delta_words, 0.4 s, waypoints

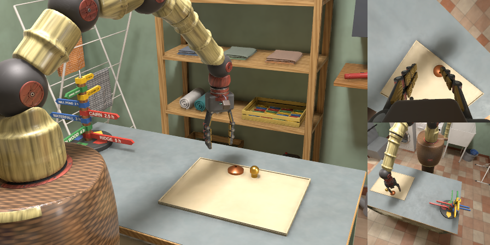R 102 680 1420, -1 100 -1, 97 1 24, 69. Base. Camera 1619, -2 39 92, 100 4 0

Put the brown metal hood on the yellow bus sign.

R right 53 down 41 near 32 cw 3 B500500500
